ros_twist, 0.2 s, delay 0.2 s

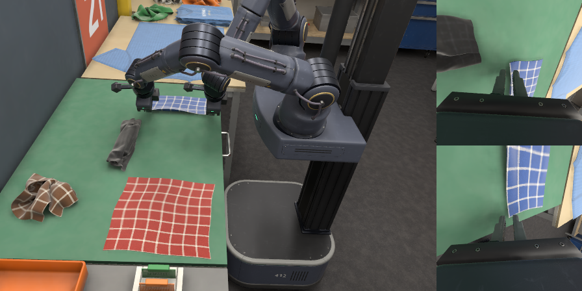R 326 -34 778, 0 -53 -85, 0 -85 53, 14. L 554 -34 777, 0 -53 -85, 0 -85 53, 14. Base. Camera 367 1029 1443, -6 -79 -61, -100 1 7

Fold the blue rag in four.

right_twist: {linear: {x: 0.002, y: 0.018, z: 0.065}, angular: {x: 0.22, y: -0.01, z: 0.00}}
right_gripper: {position: 0.014}
left_twist: {linear: {x: 0.000, y: 0.018, z: 0.066}, angular: {x: 0.24, y: 0.02, z: 0.00}}
left_gripper: {position: 0.014}
cmd_vel: {linear: {x: 0.000, y: 0.000}, angular: {z: 0.00}}
